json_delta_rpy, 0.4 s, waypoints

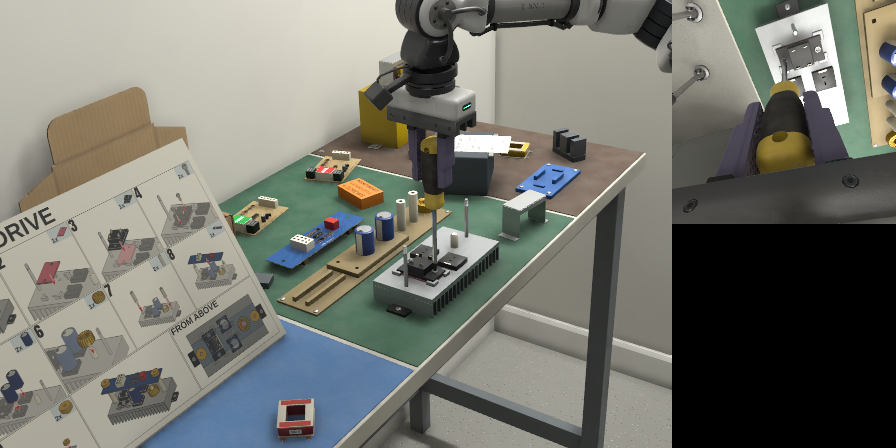R 602 214 197, 0 0 -100, 95 32 0, 31. Base. Camera -306 831 697, 79 -41 -46, -49 -87 -7

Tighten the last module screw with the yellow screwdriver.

{"arm": {"position": {"x": 2.3, "y": -0.2, "z": -3.0}, "rotation": {"roll": -0.1, "pitch": 0.2, "yaw": -51.0}, "grip": 0.20}}
